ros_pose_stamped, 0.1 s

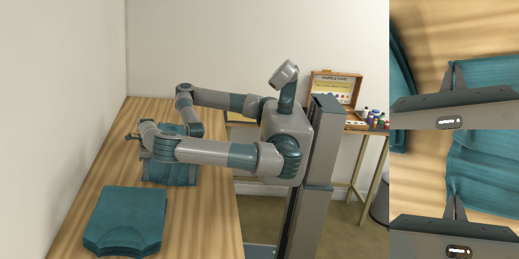R 415 -27 17, 0 1 -100, 6 -100 -1, 4. L 627 -23 17, 0 1 -100, 6 -100 -1, 7. Base. Camera 371 1413 977, 3 -90 -44, -100 -6 6
right_pose: {position: {x: 0.4150, y: -0.0275, z: 0.0167}, orientation: {x: -1.000, y: -0.030, z: -0.001, w: 0.004}}
right_gripper: {position: 0.0041}
left_pose: {position: {x: 0.6275, y: -0.0234, z: 0.0171}, orientation: {x: -1.000, y: -0.030, z: -0.002, w: 0.003}}
left_gripper: {position: 0.0075}
base: {forward: 0.0000, left: 0.0000, turn_left: 0.000}

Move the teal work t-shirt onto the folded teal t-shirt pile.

right_pose: {position: {x: 0.4163, y: -0.0256, z: 0.0234}, orientation: {x: -1.000, y: -0.030, z: -0.004, w: -0.001}}
right_gripper: {position: 0.0062}
left_pose: {position: {x: 0.6297, y: -0.0206, z: 0.0235}, orientation: {x: -1.000, y: -0.030, z: 0.003, w: -0.001}}
left_gripper: {position: 0.0066}
base: {forward: 0.0000, left: 0.0002, turn_left: 0.000}
